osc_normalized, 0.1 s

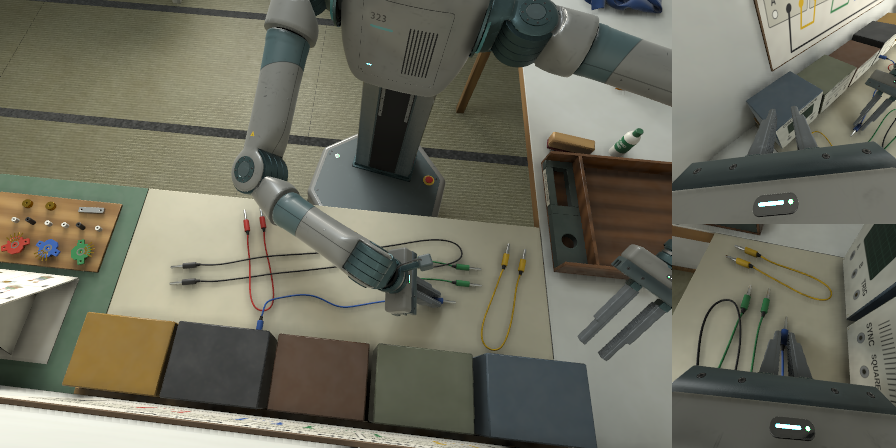R 585 228 19, -13 62 -77, 98 21 0, 12. L 642 471 223, 74 -35 -57, -43 -90 0, 28. Camera 865 76 925, -39 -12 -91, -30 95 1

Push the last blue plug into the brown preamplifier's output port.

[0.008, -0.017, 0.033, -0.001, 0.001, -0.021, 0.99, 0.000, 0.000, 0.000, 0.000, 0.000, 0.000, 0.57]
